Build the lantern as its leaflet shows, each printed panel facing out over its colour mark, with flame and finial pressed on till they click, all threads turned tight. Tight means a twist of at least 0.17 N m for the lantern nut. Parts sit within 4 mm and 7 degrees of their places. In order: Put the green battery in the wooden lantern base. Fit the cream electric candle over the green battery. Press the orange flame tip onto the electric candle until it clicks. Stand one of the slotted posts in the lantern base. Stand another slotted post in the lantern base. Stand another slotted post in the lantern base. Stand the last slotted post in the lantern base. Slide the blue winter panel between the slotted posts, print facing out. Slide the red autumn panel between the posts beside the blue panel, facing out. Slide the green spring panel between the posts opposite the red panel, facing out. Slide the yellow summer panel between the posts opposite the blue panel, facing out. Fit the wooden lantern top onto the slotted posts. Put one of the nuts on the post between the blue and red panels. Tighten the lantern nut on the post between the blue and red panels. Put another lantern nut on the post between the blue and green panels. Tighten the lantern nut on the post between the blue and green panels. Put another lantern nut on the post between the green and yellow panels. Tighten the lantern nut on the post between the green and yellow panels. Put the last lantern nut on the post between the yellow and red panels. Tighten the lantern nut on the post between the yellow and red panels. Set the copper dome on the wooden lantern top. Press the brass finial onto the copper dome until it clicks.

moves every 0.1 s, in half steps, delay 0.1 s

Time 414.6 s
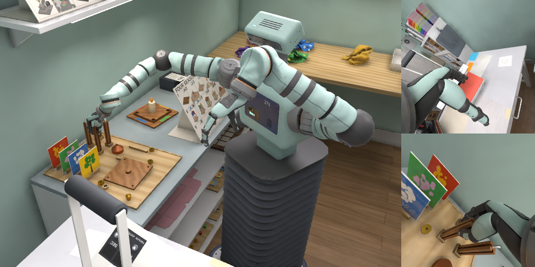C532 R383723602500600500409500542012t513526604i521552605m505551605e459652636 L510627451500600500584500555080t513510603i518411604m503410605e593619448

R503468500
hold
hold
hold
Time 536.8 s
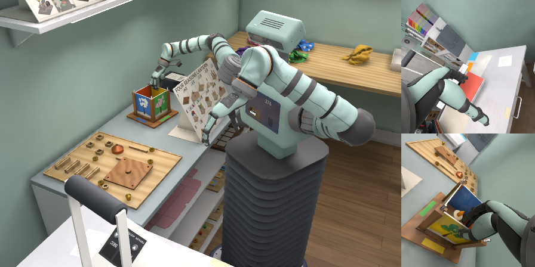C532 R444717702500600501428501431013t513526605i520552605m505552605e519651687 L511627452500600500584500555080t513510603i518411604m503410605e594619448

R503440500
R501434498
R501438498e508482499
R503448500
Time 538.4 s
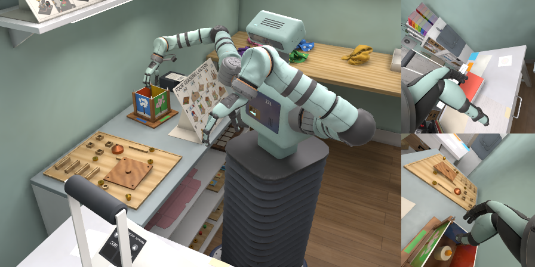C532 R439703675501600502434502425035t512516605i520563605m505563605e523642686 L511627452500600500584500555080t513510603i518411604m503410605e594619448

R482518388498488499500
R482518391498486499500
R482518388498484499500
R482520388500482497500
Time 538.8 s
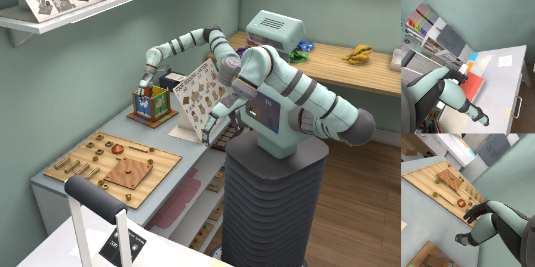C532 R434707651502600502441503419035t512515605i520563605m505564605e514640684 L511627452500600500584500555080t513510603i518411604m503410605e594619448

R482522391500480497500
R484524392500478500500
R484526392500476500500
R485528391500474497500
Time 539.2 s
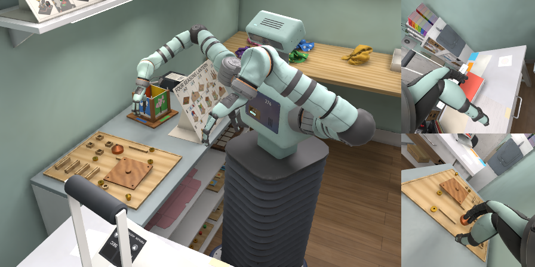C532 R430713626503600503455504411035t512515605i520563605m505564605e498637678 L511627452500600500584500555080t513510603i518411604m503410605e594619448

R485530391500470497500
R487532392501468498500
R488532393501468498500
R488532393500466500500
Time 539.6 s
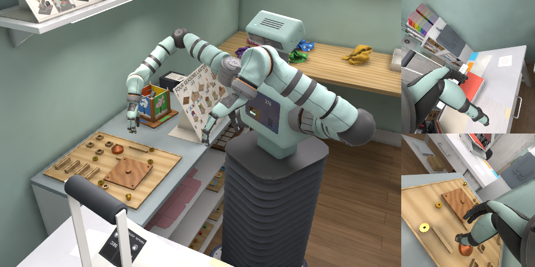C532 R426721603505600505477506403035t512515605i520563605m505564605e479637663 L511627452500600500584500555080t513510603i518411604m503410605e594619448

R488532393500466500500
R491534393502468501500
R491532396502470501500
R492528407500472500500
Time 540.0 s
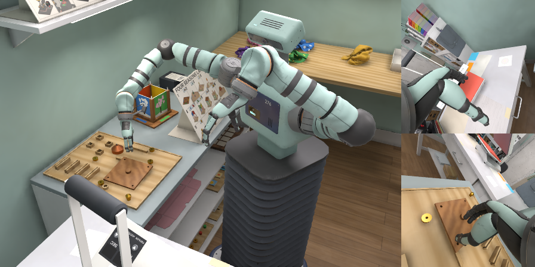C532 R424729579505600508502507400035t512515605i520563605m505564605e464643644 L511627452500600500584500555080t513510603i518411604m503410605e594619448

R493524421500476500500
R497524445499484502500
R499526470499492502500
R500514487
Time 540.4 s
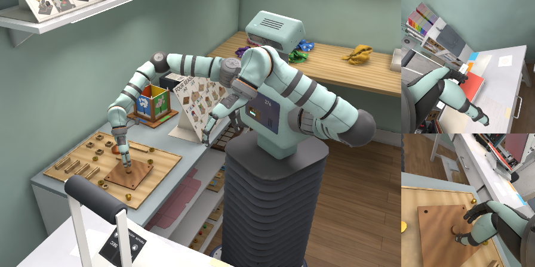C532 R422736564504600508517507402035t512515605i520563605m505564605e457651628 L511627451500600500584500555080t513510603i518411604m503410605e594619448

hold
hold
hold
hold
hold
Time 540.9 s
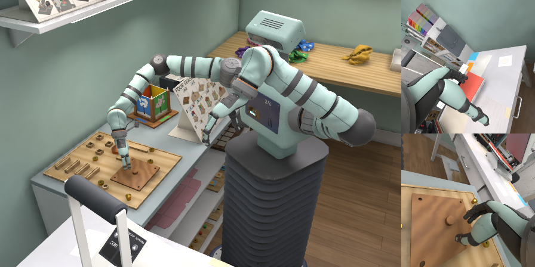C532 R422737563504600508517507402035t512515605i520563605m505564605e457653626 L511627452500600500584500555080t513510603i518411604m503410605e594619448

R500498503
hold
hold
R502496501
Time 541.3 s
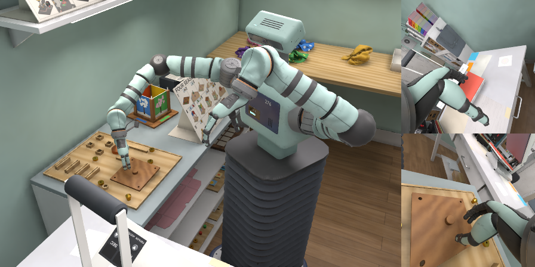C532 R422737563504600508517507402035t512515605i520563605m505564605e457653626 L511627451500600500584500555080t513510603i518411604m503410605e594619448

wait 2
R524488497502506501500
R542482494502512501500
R538492495
R525504498498502499500
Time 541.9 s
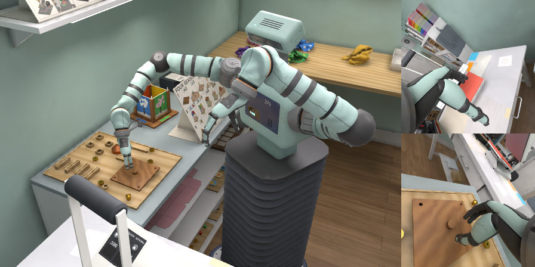C532 R426735562503600509513508401035t512515605i520563605m505564605e458649628 L511627451500600500584500555080t513510603i518411604m503410605e594619448

R514504499
hold
R502498501500500500500
hold
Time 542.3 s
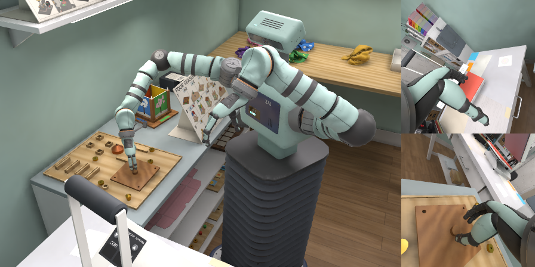C532 R429736562504600508512507401035t512515605i520563605m505564605e458649629 L511627451500600500584500555080t513510603i518411604m503410605e594619448

R502500501
R503514500
R504528501
R502530501
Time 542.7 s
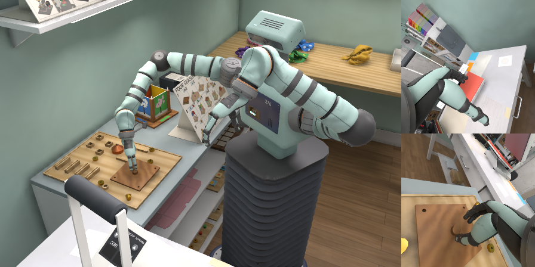C532 R429738562504600508512508401035t512515605i520563605m505564605e458650628 L511627451500600500584500555080t513510603i518411604m503410605e594619448

R502526501
R502520501
R503512503t500505500i500498500m500497500
Rt500511500i500492500m500491500
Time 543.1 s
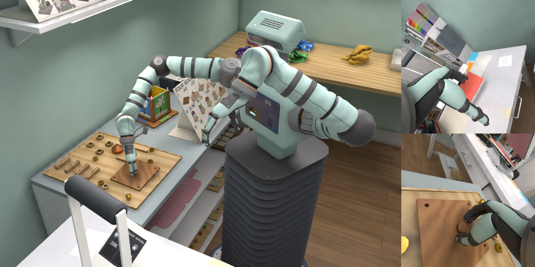C532 R429745562504600508512507401035t512515605i520563605m505564605e457655627 L511627451500600500584500555080t513510603i518411604m503410605e594619448

R503498500t500514500i500489500m500488500
Rt500511500i500488500m500488500
Rt500500499i500495500m500497500
R502498501t501506498i499499499m500498498
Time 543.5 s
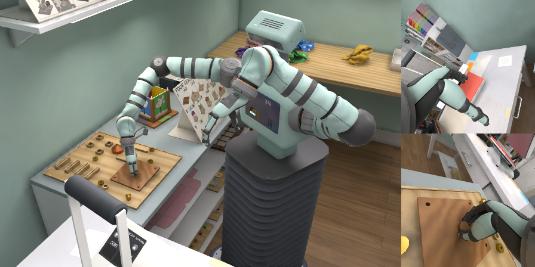C532 R429745562504600508512507401018t512524606i520555606m506555606e457655627 L511627451500600500584500555080t513510603i518411604m503410605e594619448

Rt501513495i499498498m500496497
Rt502520494i499495498m499493497
Ri499493498m499492497
R502492501t502517495
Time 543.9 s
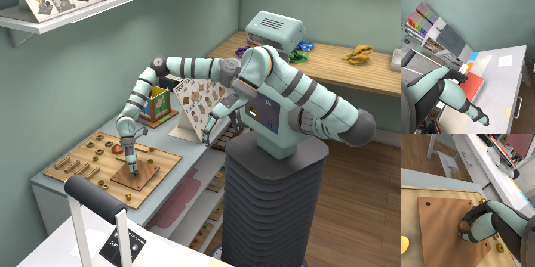C532 R429746562504600508512507401017t513525604i520555605m506555605e457655627 L511627451500600500584500555080t513510603i518411604m503410605e594619448

R502488501
R503486500
R503482500t501516495
R502476501
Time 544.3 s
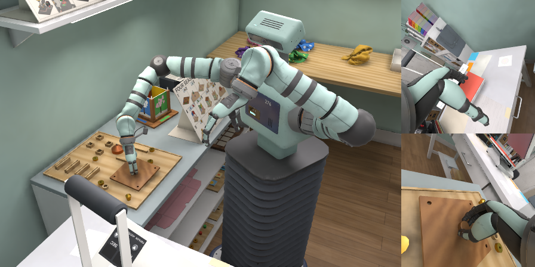C532 R429744562504600508512507401016t513526604i520555605m505555605e457654627 L511627451500600500584500555080t513510603i518411604m503410605e594619448

R502474501
R503480500
hold
hold
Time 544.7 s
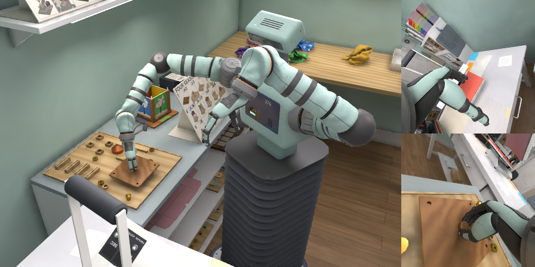C532 R429740562504600508512508401016t513526604i520555605m505555605e457651628 L511627451500600500584500555080t513510603i518411604m503410605e594619448

hold
R507486532499502502500
R510474566
R512462588499502502500
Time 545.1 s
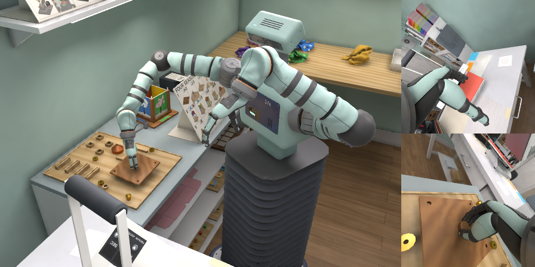C532 R430738567503600508511507401016t513526604i520555605m505555605e458650631 L511627451500600500584500555080t513510603i518411604m503410605e594619448

R513456603
R511452608498504499500
R507448606498504499500
R506446605498504499500
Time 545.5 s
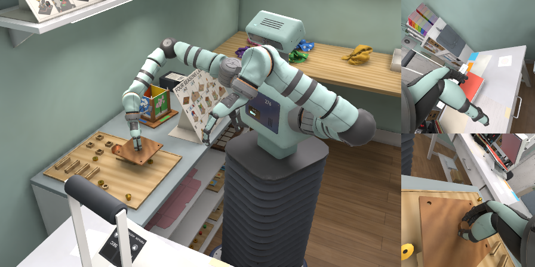C532 R432729589503600506508506401016t513526604i520555605m505555605e466643649 L511627452500600500584500555080t513510603i518411604m503410605e594619448

R503444605498504499500
R502444606499504502500
R502444606499504502500
R502446606498504499500
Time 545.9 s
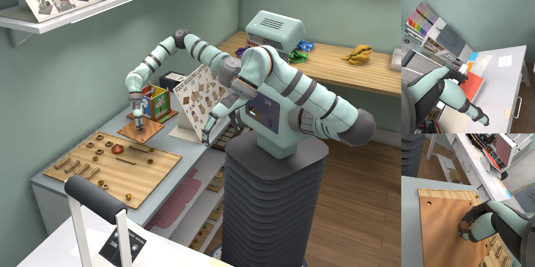C532 R432719608502600504506504400016t513526604i520555605m505555605e480638665 L511627452500600500584500555080t513510603i518411604m503410605e594619448

R499448607498504499500
R499454609499504502500t500515495i498492498
R501460611499504502500
R501466613
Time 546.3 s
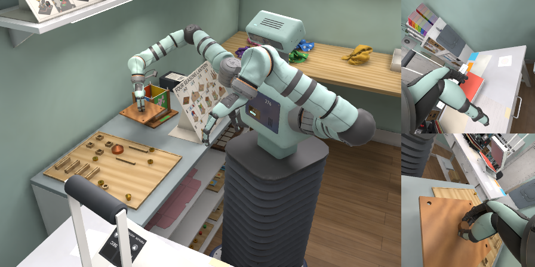C532 R432708635501600502502502400016t512526604i520555605m505555605e492636674 L511627452500600500584500555080t513510603i518411604m503410605e594619448

R503470615500502500500e522504514
R506476617500502500500
R508482617499502502500
R510488616
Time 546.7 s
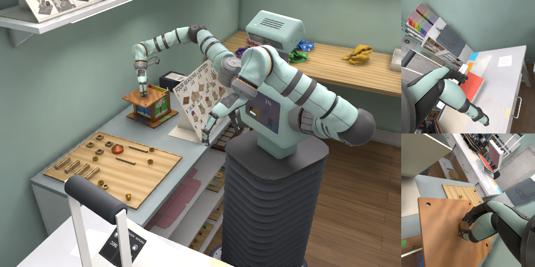C532 R432703660501600501500501400016t512526604i519555605m505555605e497637677 L511627452500600500584500555080t513510603i518411604m503410605e594619448

R512492613
R513496603500500500500
R511500586
R506508560
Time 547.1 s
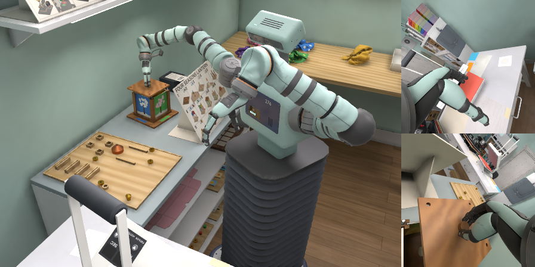C532 R434702683500600499500499400016t512526604i519555605m505555605e493638675 L511627452500600500584500555080t513510603i518411604m503410605e594619448

R506516536
R504510517
hold
hold
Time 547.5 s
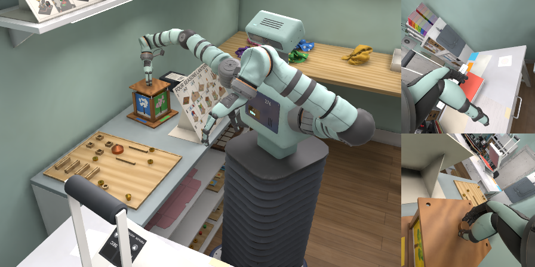C532 R435705690500600499500499400016t512526604i519555605m505555605e486642672 L511627452500600500584500555080t513510603i518411604m503410605e594619448

R504496498502500501500
hold
hold
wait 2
R504494498
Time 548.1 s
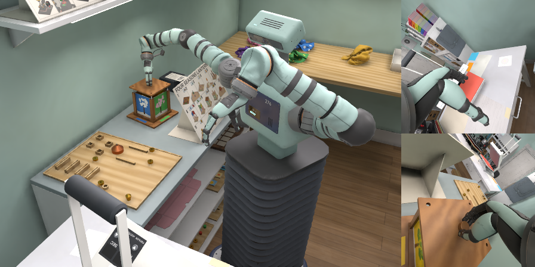C532 R435705690500600500500500400016t512526604i519555605m505555605e487641672 L511627452500600500584500555080t513510603i518411604m503410605e594619448

hold
hold
R504496498
hold
R504496498
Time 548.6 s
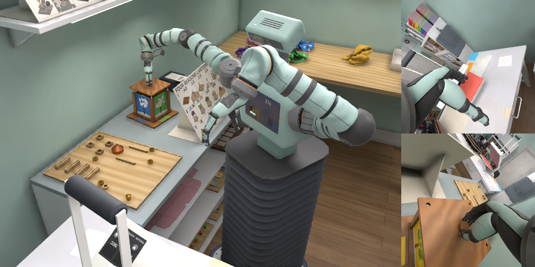C532 R435705690500600500500500400016t512526604i519555605m505555605e487641672 L511627452500600500584500555080t513510603i518411604m503410605e594619448

R506498500498502499500
R504500501496504499500
R504504501496504499500
R504506501
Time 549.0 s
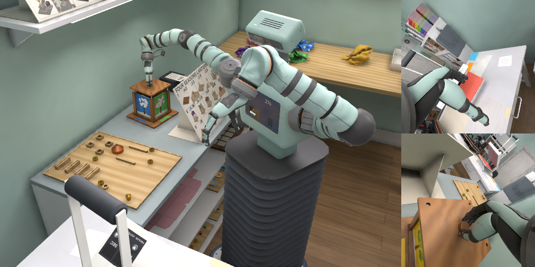C532 R435706690501600498498498400016t512526604i519555605m505555605e487642672 L511627452500600500584500555080t513510603i518411604m503410605e594619448

R503504500
R503502500
R504502498
R504502498
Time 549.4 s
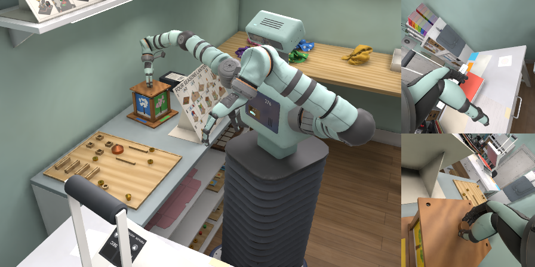C532 R435708691501600498498498400016t512526604i519555605m505555605e485643671 L511627452500600500584500555080t513510603i518411604m503410605e594619448

hold
hold
hold
R503506500
R503514500
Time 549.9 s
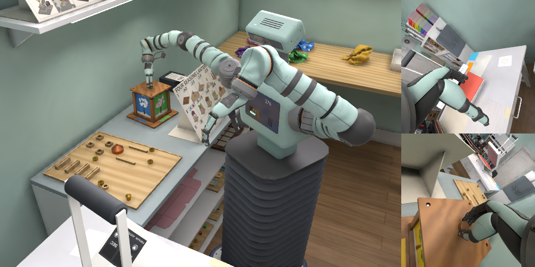C532 R435709691501600498498498400016t512526604i519555605m505555605e485643671 L511627452500600500584500555080t513510603i518411604m503410605e594619448

R504514498
R503508500t500511497i500494498m500493497
R503502500t500504499i500498499m500498499
Rt500499500i500501500m500501500
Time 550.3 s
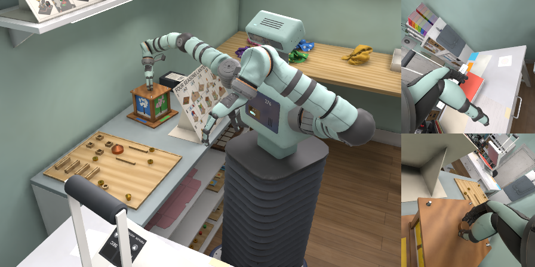C532 R435712691501600498497498400017t512526604i520555605m505555605e484645671 L511627452500600500584500555080t513510603i518411604m503410605e594619448

Rt500499500i499502500m500501500
Rt500498500i499502500m500502500
Rt500498500i500503500m500502500
Rt500496500i500504500m500504500
Rt500495500i500502500
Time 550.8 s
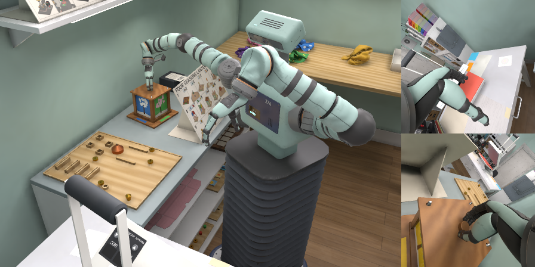C532 R436712691501600498497498400021t512524604i519558605m505558606e484645671 L511627452500600500584500555080t513510603i518411604m503410605e594619448

Rt500495500m500501500
Rt500495500i500499500
hold
hold
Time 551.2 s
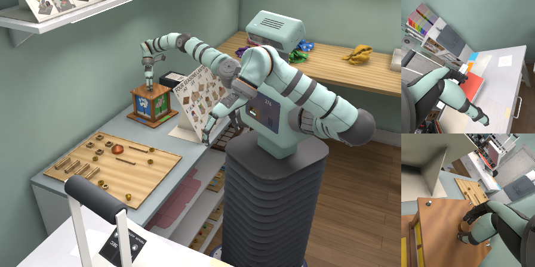C532 R435712691501600498498498400027t512520604i519560605m505560606e484645671 L511627452500600500584500555080t513510603i518411604m503410605e594619448

R502470491500498500500t501494500i500503500m500503500
R501446477500496500500t501493500
R498458438500484500500t501497500i501503500
R496484400500472500500
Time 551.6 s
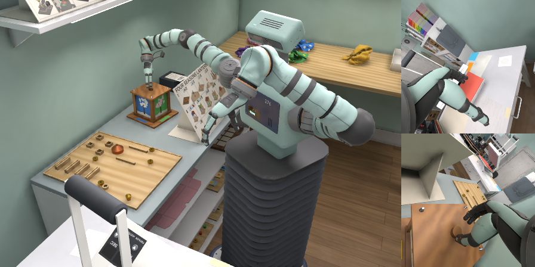C532 R435706687501600498500498400035t512514604i519562605m505562606e487641672 L511627452500600500584500555080t513510603i518411604m503410605e594619448

R497504382500464500500t500502500m501501500
R500516379500456500500
R504528383500452500500
R512536387499450502500
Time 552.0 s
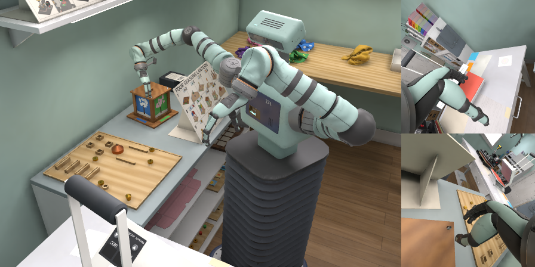C532 R434708665501600500526499403035t512515604i520563605m505563606e490638673 L511627452500600500584500555080t513510603i518411604m503410605e594619448

R519544393499452502500
R524550394500456500500
R524554397498462499500
R521556397499468502500
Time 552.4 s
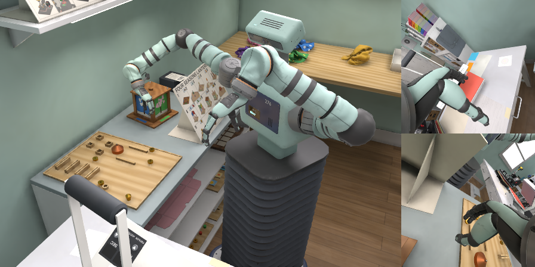C532 R437720638501600500561500421035t512515604i520563605m506563606e483639668 L511627452500600500584500555080t513510603i518411604m503410605e594619448

R520558399499472502500e454532461
R519556403499476502500e454534456
R517550412499482502500
R512542424499488502500
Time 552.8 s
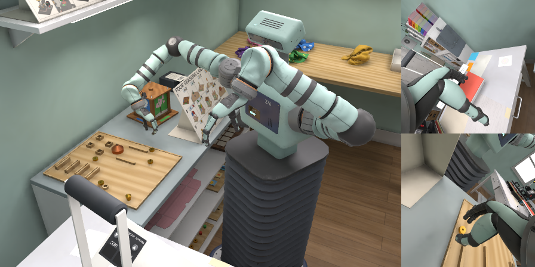C532 R441733616500600500576500435035t512515604i520563605m506563606e472645659 L511627452500600500584500555080t513510603i518411604m503410605e594619448

R508538447500494500500
R507532470499496502500
R506518487499498502500
hold
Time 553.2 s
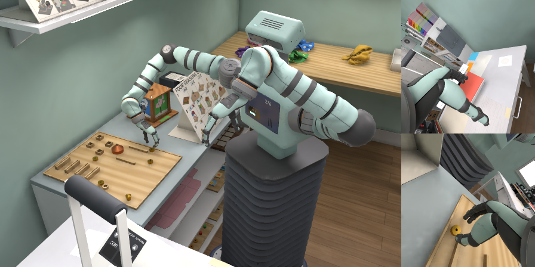C532 R442741606500600500580500439035t512515604i520563605m506563606e466650651 L511627451500600500584500555080t513510603i518411604m503410605e594619448

hold
R502496501
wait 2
R500496500
hold
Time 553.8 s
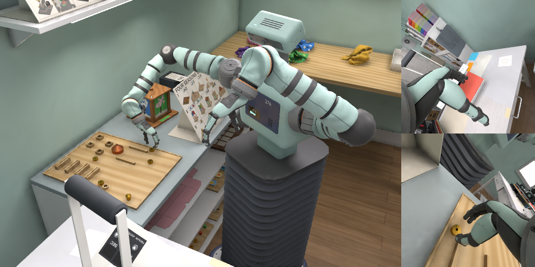C532 R442742606500600500579500439035t512515604i520563605m506563606e466651650 L511627452500600500584500555080t513510603i518411604m503410605e594619448

hold
hold
R503510503
R505522504
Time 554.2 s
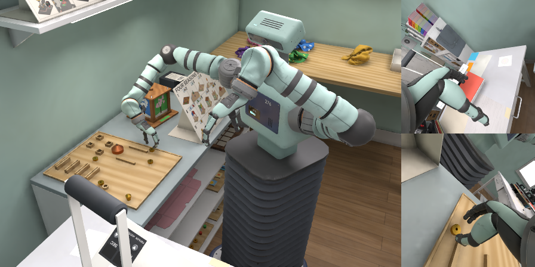C532 R442742606500600500579500439035t512515604i520563605m506563606e466651650 L511627452500600500584500555080t513510603i518411604m503410605e594619448

R503526503
R502524501
R503518500
R503510500t500502500i500497500m500496499
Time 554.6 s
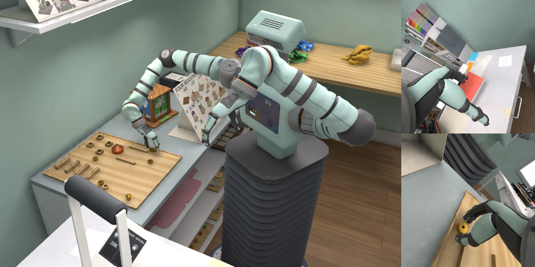C532 R442748606500600500580500439035t512515604i520563605m506563606e465654649 L511627452500600500584500555080t513510603i518411604m503410605e594619448

Rt500508500i500492500m500491499
Rt500511500i500488500m500488500
Rt500511500i500489500m500489500
R502498501t500509500i500495500m500495500
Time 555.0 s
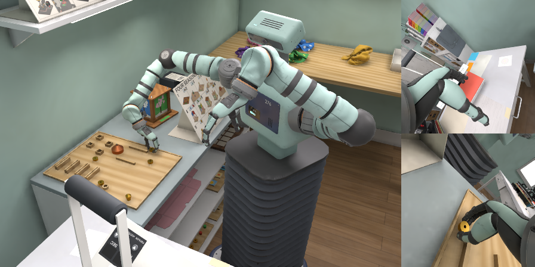C532 R442749606500600500579500439019t512522604i520554606m506555605e465655648 L511627452500600500584500555080t513510603i518411604m503410605e594619448

R502498501t500502499i499499499m499499499
Rt501508497i499497498m499497497
Rt502513496i498495498m499494497
Rt502513496i499494498
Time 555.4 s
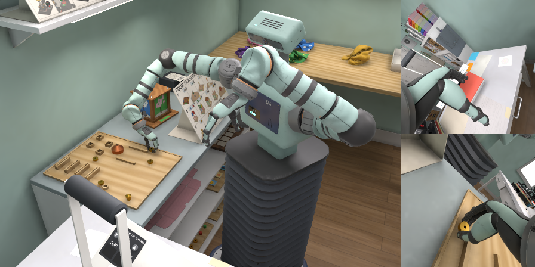C532 R442749606500600500579500439018t513523604i520553605m505554605e465655649 L511627451500600500584500555080t513510603i518411604m503410605e594619448

R503492500t501513496i499493498m500493498
R503488500
R503482500
R503478500
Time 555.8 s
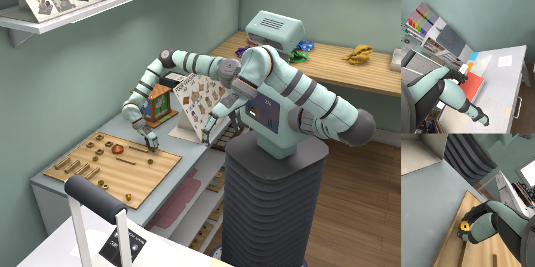C532 R442748606500600500580500439017t513524604i520553605m505554605e465655649 L511627452500600500584500555080t513510603i518411604m503410605e594619448

R502484501
R502492501
hold
hold
R492480525500476500500
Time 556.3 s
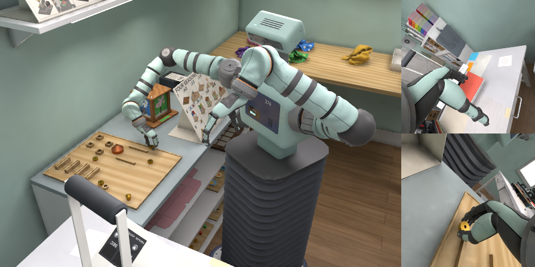C532 R442746606500600500579500439017t513524604i520553605m505554605e465653650 L511627452500600500584500555080t513510603i518411604m503410605e594619448

R481464550500452500500
R477458559500440500500
R477458559500436500500
R478458557501434498500
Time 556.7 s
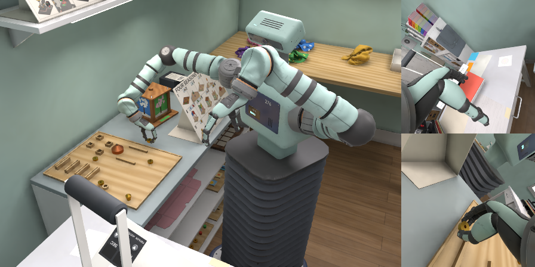C532 R439740615500600499594500465017t513524604i520553605m505554605e465651649 L511627452500600500584500555080t513510603i518411604m503410605e594619448

R479458553503432500500e491476477 Le497500500
R480460549502432501500e492472478
R481462547502432501500
R484466544503432500500
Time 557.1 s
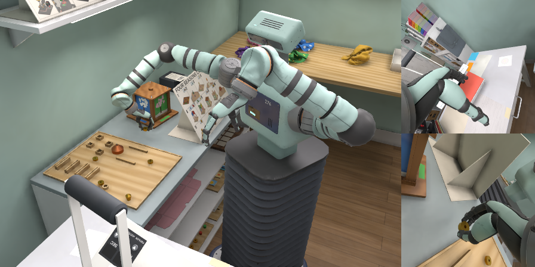C532 R434732627500600499599500515017t513524604i520553605m505554605e464646645 L511627452500600500584500555080t513510603i518411604m503410605e594619448

R485468542503434500500t500512496m500493497
R486468541502434501500e510482513
R488470539502432501500e518480523
R488472539502432501500e518484525
